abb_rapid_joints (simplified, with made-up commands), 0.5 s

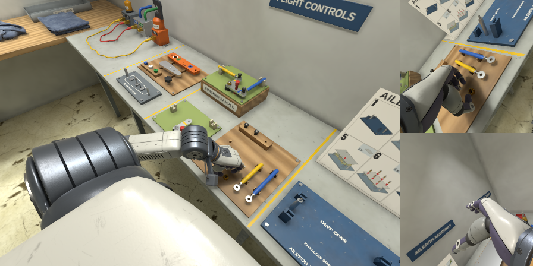R joints 32 53 23 137 28 -89 92, 478 -427 529, 94 20 -26, 29 -89 36, 96, tips 15 -12 123, 21 106 124, 4 106 125, -13 107 122, -28 104 102. L joints -15 51 -12 135 34 -62 15, 370 230 21, 0 0 -100, -89 45 0, 16, tips 17 -25 106, 17 -69 108, 6 -44 74, -10 -40 66, -22 -39 60. Torso joints 766. Base. Head 49 50. Camera 100 58 605, 42 49 -77, 76 -65 0
T_ROB_R: MoveAbsJ [32.3,53.4,23.1,137.1,27.9,-89.3,91.6], v10, fine, tool0;
T_ROB_R: g_MoveTo 96.0;
T_ROB_R: Set_thumb [14.9,-12.0,123.1];
T_ROB_R: Set_index [21.1,105.6,124.2];
T_ROB_R: Set_middle [3.9,106.3,125.3];
T_ROB_R: Set_ring [-12.6,106.7,121.6];
T_ROB_R: Set_little [-28.1,104.4,102.2];
T_ROB_L: MoveAbsJ [-15.3,50.7,-11.6,135.3,34.0,-62.5,15.3], v10, fine, tool0;
T_ROB_L: g_MoveTo 15.8;
T_ROB_L: Set_thumb [17.1,-25.4,106.4];
T_ROB_L: Set_index [17.0,-68.7,107.6];
T_ROB_L: Set_middle [6.4,-43.7,73.9];
T_ROB_L: Set_ring [-10.0,-40.4,65.9];
T_ROB_L: Set_little [-21.7,-38.8,59.8];
Set_torso [766.4];
Set_base [0.0,0.0,0.0];
Set_head [49.1,50.1];

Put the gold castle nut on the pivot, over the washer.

T_ROB_L: MoveAbsJ [-17.0,49.5,-12.9,132.9,31.8,-59.3,14.0], v50, fine, tool0;
T_ROB_L: Set_thumb [17.2,-24.5,106.6];
T_ROB_L: Set_index [16.9,-68.7,107.5];
T_ROB_L: Set_middle [6.4,-43.5,73.4];
T_ROB_L: Set_little [-21.3,-39.2,59.6];
Set_head [49.0,50.1];
